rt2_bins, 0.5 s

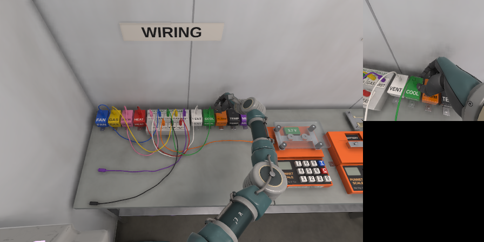R 714 -364 101, 7 56 -82, 99 -13 0, 13, tips 16 27 125, 15 67 126, 6 44 74, -10 40 66, -22 39 59. Base. Camera 114 -176 910, 54 -2 -84, -2 -100 1

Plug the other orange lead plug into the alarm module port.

0 111 107 151 56 137 126 221 128 128 128 128 128 128 128 128 128 128 128 128 128 128 128 128 128 128
